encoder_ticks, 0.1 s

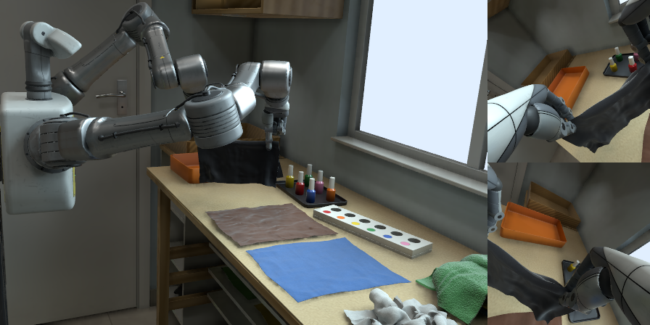R joints 91 68 -66 104 106 -63 2, 659 -171 196, -1 0 -100, 56 83 0, 0, tips 17 43 135, 18 58 136, 7 48 68, -12 47 60. L joints 134 24 -93 107 115 -97 155, 495 -79 195, 0 0 -100, -56 -83 0, 0, tips 20 -57 132, 25 -72 135, 7 -72 134, -11 -70 132. Torso joints 529. Base. Camera -11 -1473 517, 40 88 -25, 91 -40 5
3084,2819,1300,3232,3254,1334,2071,0,17,43,135,18,58,136,7,48,68,-12,47,60,3574,2322,990,3263,3353,944,3807,0,20,-57,132,25,-72,135,7,-72,134,-11,-70,132,529,0,0,2048

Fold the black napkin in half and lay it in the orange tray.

3084,2819,1300,3231,3254,1334,2071,0,19,61,128,21,40,130,7,48,68,-11,46,60,3574,2322,990,3263,3353,944,3807,0,20,-64,129,24,-67,134,7,-72,134,-11,-70,132,529,0,-1,2051
